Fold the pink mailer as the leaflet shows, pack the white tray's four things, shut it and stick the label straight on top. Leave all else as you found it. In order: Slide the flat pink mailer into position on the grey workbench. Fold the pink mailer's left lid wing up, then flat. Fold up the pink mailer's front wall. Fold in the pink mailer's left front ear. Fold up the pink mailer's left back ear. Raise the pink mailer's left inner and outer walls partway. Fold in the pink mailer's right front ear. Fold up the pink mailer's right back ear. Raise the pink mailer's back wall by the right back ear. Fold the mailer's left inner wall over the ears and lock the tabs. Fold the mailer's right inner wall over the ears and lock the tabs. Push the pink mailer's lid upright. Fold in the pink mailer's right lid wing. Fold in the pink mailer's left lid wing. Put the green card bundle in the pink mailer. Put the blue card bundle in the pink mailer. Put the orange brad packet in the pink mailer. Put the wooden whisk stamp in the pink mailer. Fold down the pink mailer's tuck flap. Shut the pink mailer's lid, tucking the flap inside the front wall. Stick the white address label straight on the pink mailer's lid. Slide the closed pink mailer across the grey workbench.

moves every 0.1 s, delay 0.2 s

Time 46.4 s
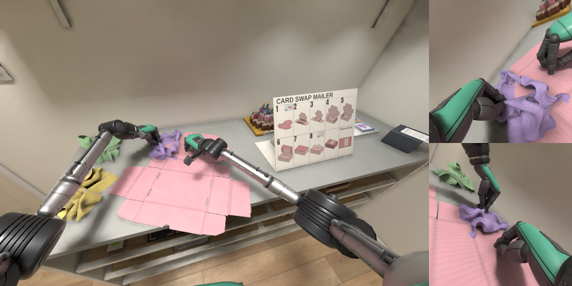C541 R470620373471591531443458570000t515556619i523556627m505557625r487552622l472553609e562585287 L431616381512598514467518407000t518451622i525441628m505462619r487453622l473451609e412579270 E494533

hold
hold
hold
R511532500 L494500503
R509530499 L504498502500499501500
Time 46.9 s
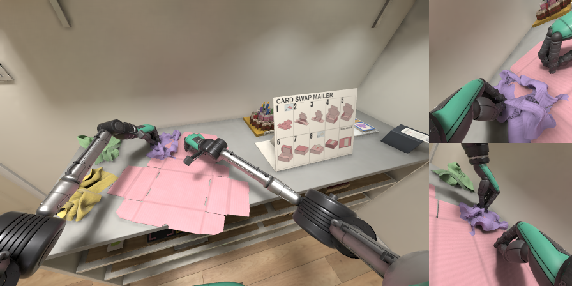C541 R470620373471591531443458570000t515556619i523557627m505557625r487552622l472553609e562585287 L430616382512598515468518407000t518451622i525441628m505462619r487453622l473451609e412579270 E494533

R508527499 L511497502502503500500
R506525498 L515498503504507498500
R505523498 L516498504507511496500
R504521497 L515499505509514494500
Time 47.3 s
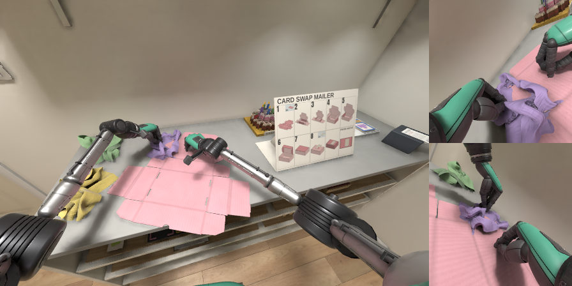C541 R471620372473591531443459571000t515556619i523556627m505557625r488551622l472553609e562585286 L435614382514597518464522409000t517450622i523442628m505462619r487453622l473451609e413580269 E494533

R504521497 L515500505509516494500
R504521498 L515502506508514494500
R504521498 L513508506506509496500
L511516505503504498500
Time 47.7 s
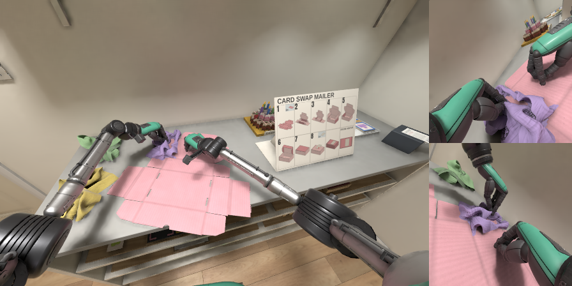C541 R470620372474592530443460572000t514556619i523556627m504556625r488551622l472553609e562585286 L442612383526593526449536422000t516450622i523442628m505462619r487453622l473451609e416580271 E494533

L507518504
L505518503t505470481i495532485m500499500
L502518502t503477487i495528488m500497502
L501520501499500500500t503480489i496526489m500496502
